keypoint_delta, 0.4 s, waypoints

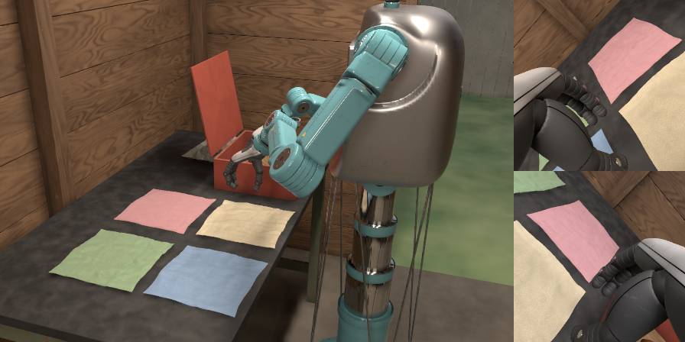R 30 629 1565, 0 100 0, -98 0 18, 50, tips 15 14 124, 21 79 125, 4 79 125. L -24 630 1370, 0 100 0, 94 0 -35, 50, tips 15 -14 124, 21 -79 125, 4 -79 125. Base. Camera 1618, 1 39 92, 100 -1 0

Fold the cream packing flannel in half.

R500500501505500498496500500t500501500i501500500m500501500 L501500501495501501503501498t500500500i500501500m500500500 B506509489
